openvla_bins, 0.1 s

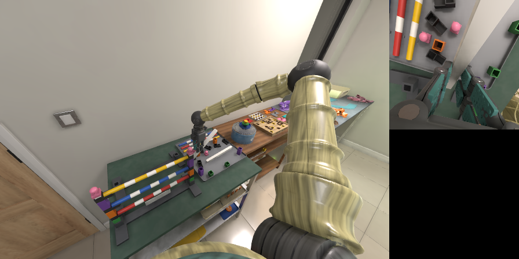R 25 125 873, 1 81 58, 57 47 -67, 19. Base. Camera 748, 0 -82 -57

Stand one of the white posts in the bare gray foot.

118 126 127 136 134 118 21 128 128 128
